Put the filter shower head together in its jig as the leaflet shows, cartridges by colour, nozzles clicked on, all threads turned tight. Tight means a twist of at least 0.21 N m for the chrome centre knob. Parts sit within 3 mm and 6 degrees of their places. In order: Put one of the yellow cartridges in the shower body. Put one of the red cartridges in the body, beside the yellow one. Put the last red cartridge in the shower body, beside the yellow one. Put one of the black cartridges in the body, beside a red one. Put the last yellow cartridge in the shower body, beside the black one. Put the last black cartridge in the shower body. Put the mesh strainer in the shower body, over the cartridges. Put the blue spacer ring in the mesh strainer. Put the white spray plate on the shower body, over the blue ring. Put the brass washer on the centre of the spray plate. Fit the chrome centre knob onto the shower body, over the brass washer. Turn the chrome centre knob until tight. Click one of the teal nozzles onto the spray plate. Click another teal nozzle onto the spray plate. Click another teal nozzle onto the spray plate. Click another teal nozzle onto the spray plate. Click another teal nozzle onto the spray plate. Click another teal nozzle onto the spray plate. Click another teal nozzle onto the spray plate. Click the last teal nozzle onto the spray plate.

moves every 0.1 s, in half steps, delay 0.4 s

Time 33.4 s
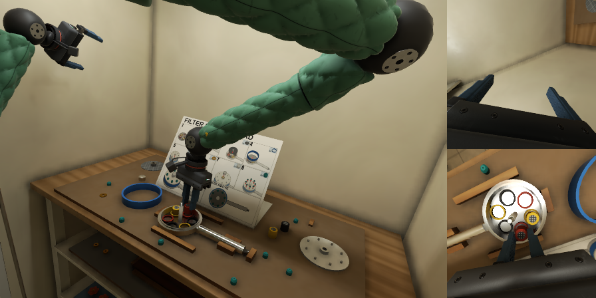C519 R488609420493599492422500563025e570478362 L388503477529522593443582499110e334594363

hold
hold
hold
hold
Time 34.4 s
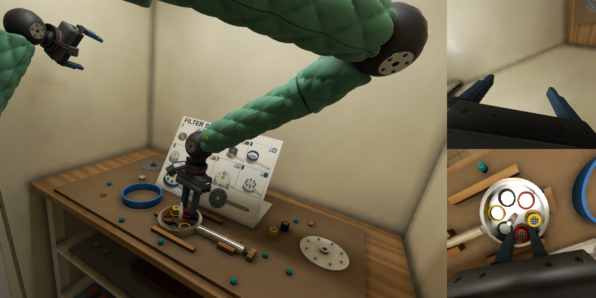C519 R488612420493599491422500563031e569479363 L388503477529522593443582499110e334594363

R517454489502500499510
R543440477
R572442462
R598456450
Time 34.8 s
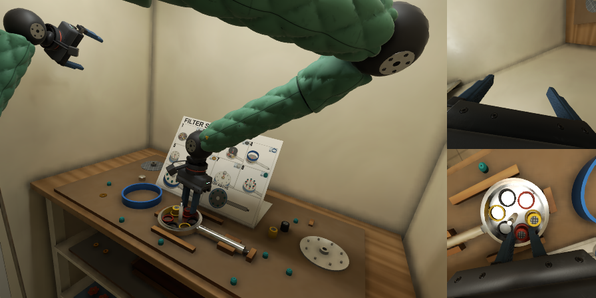C519 R489610420493599491422500563030e570478361 L388503477529522593443582499110e334594363

R613472446
R617476448
R617478453500498497500e498480386
R620478459e495488398
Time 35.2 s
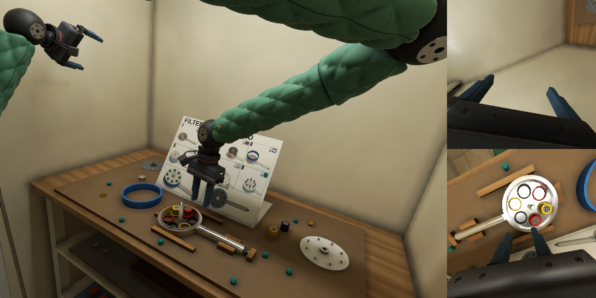C519 R503599413493599492422500563040e574472339 L388503477529522593443582499110e334594363

R621482470e493488419
R624486481502500499500e493490442
R627492498e496494468
R628498515e499502498
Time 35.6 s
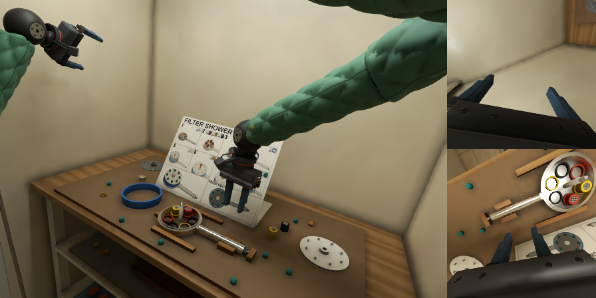C519 R528595403494600492422500562040e575467313 L388503477529522593443582499110e333594363

R618504538500498497500e506506534
R609510560e509512564
R595516578
R581522592500498500500
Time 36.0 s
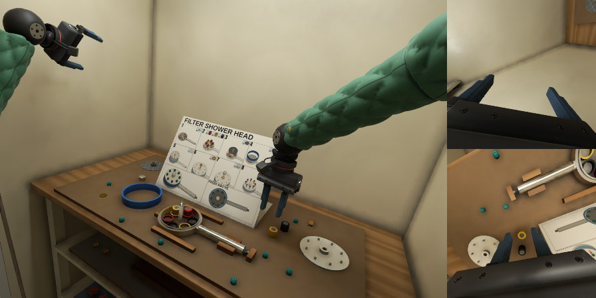C519 R555594402494600493422499562040e573466304 L388503477529522593443582499110e333594364

R568528604
R554530610500498497500
R537528610500498497500
R520526611502498499500e485524641
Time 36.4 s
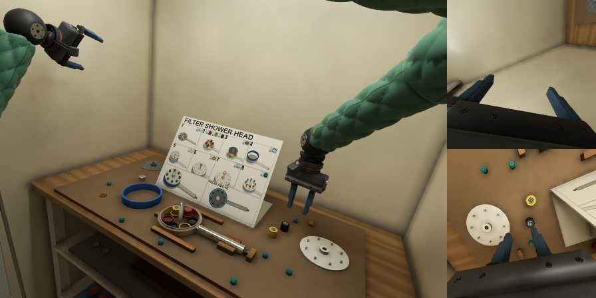C519 R577598418494600493421499561040e575468319 L388503477529522593443582499110e334594364

R498522605502496499500e478522633
R477514591499494498500e475518615
R455510575497494500500
R440504564498492501500
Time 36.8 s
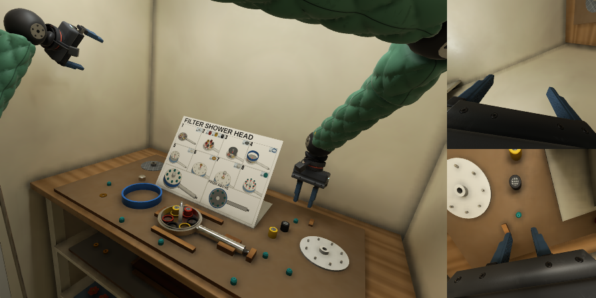C519 R586605441494600492420499560040e574472345 L388503477529522593443582499110e333594363

R429500552497492502500
R422496543497492502500
R418494538497492502500
R418492535497490502500e478504560
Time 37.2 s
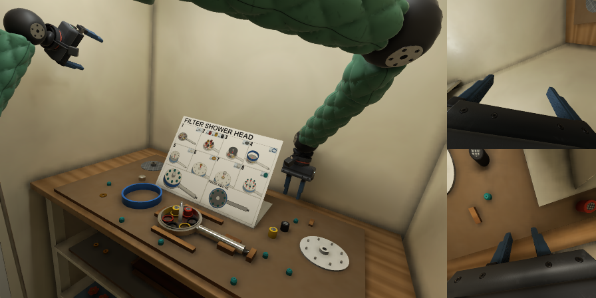C519 R579608459494599491417500556040e570475363 L388503477529522593443582499110e333594363

R419494532497492502500
R430496526496494501500
R448498517
R463500511498498501500
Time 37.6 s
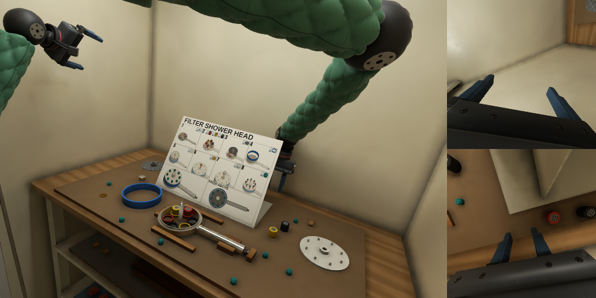C519 R562608468492599488414500551040e567476373 L388503477529522593443582499110e333594363

R480500503
R492498499
hold
hold
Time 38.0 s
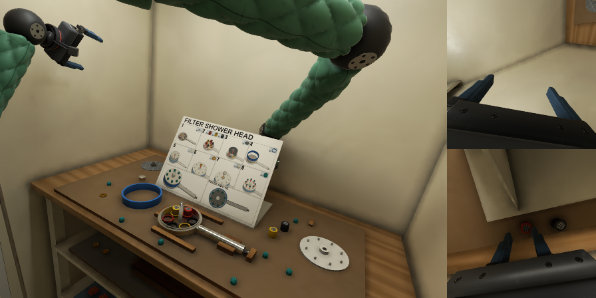C519 R550608473492599485412500548040e564477379 L388503477529522593443582499110e334594363

hold
R496504495497500502500
R495514494495500504500
R494518495494500502500
R496516495
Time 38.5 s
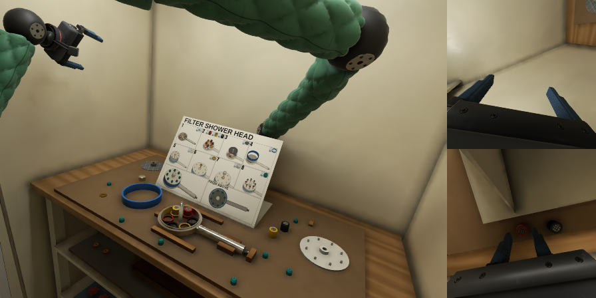C519 R550609473492599485412500548040e564477380 L388503477529522593443582499110e334594363

hold
hold
R498494497500500500481
R498496497
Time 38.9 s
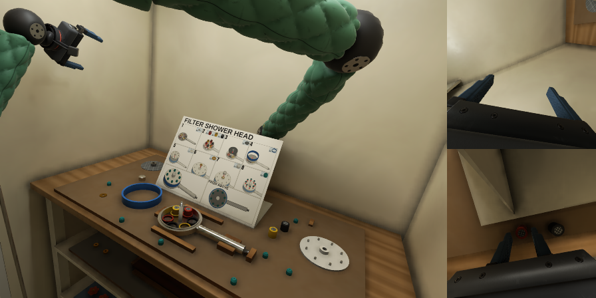C519 R549612472490598482412500548040e562479383 L388503477529522593443582499110e334594363

hold
hold
hold
R498498497500500500495
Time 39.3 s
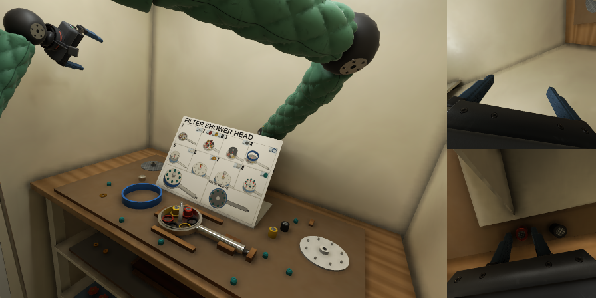C519 R549613472490598482412500548026e562479383 L388503477529522593443582499110e334594363

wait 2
R507486500506500498500
R520474500509502495500
R545470486509510495500
R562474470505518496500
R574482455503520498500e514496466
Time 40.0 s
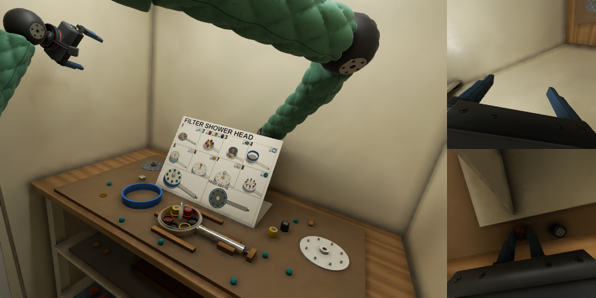C519 R549613472490598482412500548025e563479382 L388503477529522593443582499110e334594363

R573486454502518499500e511496471
R573488451500518500500e509496473
R575488453500518500500
R573490454500518500500
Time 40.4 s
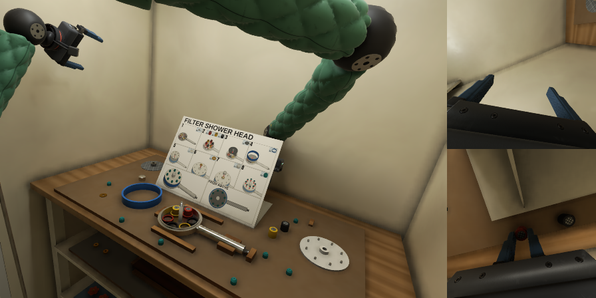C519 R560608469492599488417500556025e567476372 L388503477529522593443582499110e334594363

R571488451499518498500
R569486442499520498500
R556484435500520500500
R535480418500522500500
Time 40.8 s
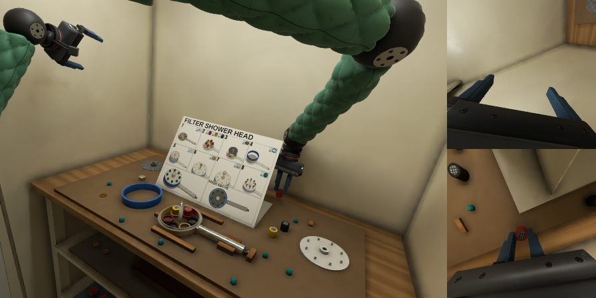C519 R576607459490599489425500566025e570475363 L388503477529522593443582499110e333594363

R505474405500522500500
R471468396500520500500
R443466393500520500500
R424466392500518500500e502486395
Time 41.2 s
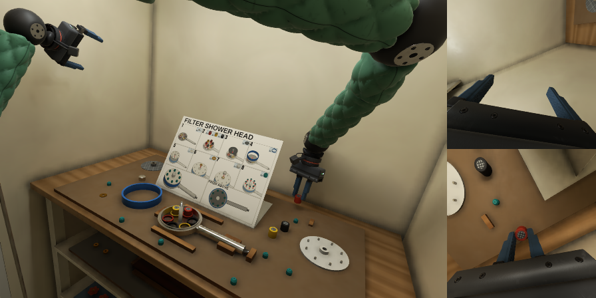C519 R590605447489599490435500576025e573473349 L388503477529522593443582499110e333594363

R418466397500518503500e498490396
R412468406500518503500
R405470409498520501500
R397470418498522501500
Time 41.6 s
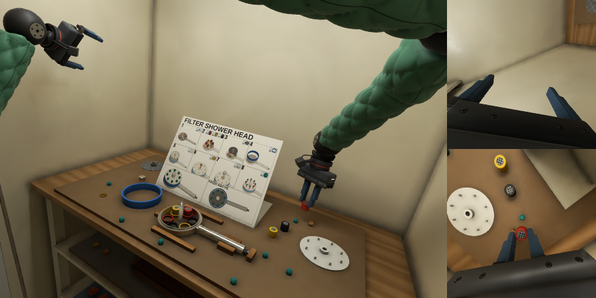C519 R583599425488599493448500585025e575468324 L388503477529522593443582499110e333594363

R391470430500522503500e490490437
R385470445500518503500e491496452
R379472457500514503500e494498472
R374474471500510503500e498498497
